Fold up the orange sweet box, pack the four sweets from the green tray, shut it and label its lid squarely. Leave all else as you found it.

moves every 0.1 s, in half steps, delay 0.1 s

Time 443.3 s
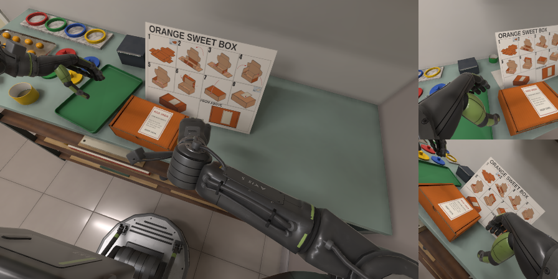C563 R493624312500599514502486599052t515513625i521581625m504580625r488581622l472583609e556570238 L415620356552584484470500405064t515493624i521413626m504414625r487413622l472411609e318590302

hold
hold
hold
hold
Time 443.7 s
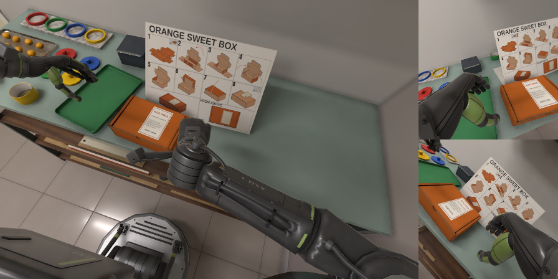C563 R493624312500599514502486599052t515513625i521581625m504580625r488581622l472583609e556570238 L413619353548587485470500404064t515493624i521413626m504414625r487413622l472411609e316588299

hold
hold
L501496496
hold
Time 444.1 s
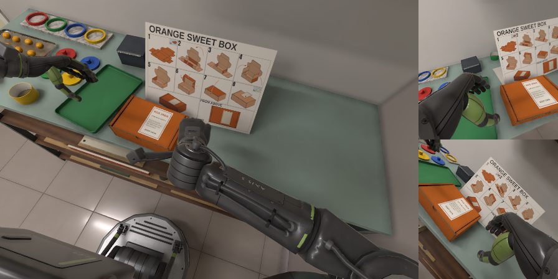C563 R493624312500599514502486599052t515513625i521581625m504580625r488581622l472583609e556570238 L413619353548587485470500405064t515493624i521413626m504414625r487413622l472411609e316588300

hold
hold
hold
hold
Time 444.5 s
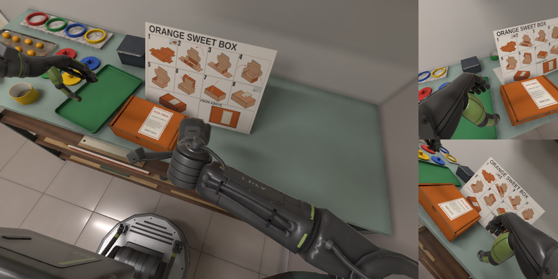C563 R493624312500599514502486599052t515513625i521581625m504580625r488581622l472583609e556570238 L413618353548587485470500405064t515493624i521413626m504414625r487413622l472411609e316588300

hold
hold
hold
hold
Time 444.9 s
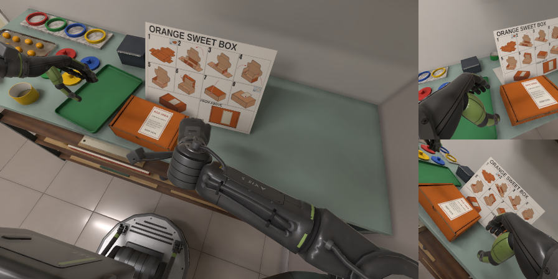C563 R493624312500599514502486599052t515513625i521581625m504580625r488581622l472583609e556570238 L413618353548587485470500405064t515493624i521413626m504414625r487413622l472411609e316588300

done
